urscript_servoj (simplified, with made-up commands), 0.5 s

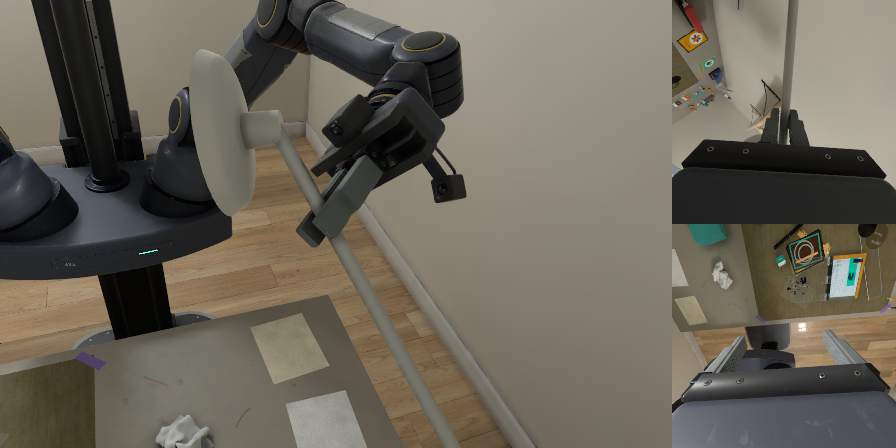R joints -23 11 -5 79 -18 96 17, 420 -201 445, 0 0 -100, 0 -100 0, 110. L joints 6 36 1 47 53 58 55, 715 199 550, 66 -72 -20, 59 33 74, 13. Torso joints 518. Camera 1002 82 786, -73 32 -61, 35 93 7
right: servoj([-0.3985, 0.1952, -0.0912, 1.3813, -0.3167, 1.6707, 0.2927])
right: rq_move(0)
left: servoj([0.1123, 0.6267, 0.0145, 0.8117, 0.9181, 1.0084, 0.9538])
left: rq_move(224)
set_torso([0.518])

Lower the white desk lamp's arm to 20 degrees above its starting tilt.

left: servoj([0.1396, 0.5294, 0.0587, 1.0904, 0.8832, 0.9410, 0.5628])
left: rq_move(225)
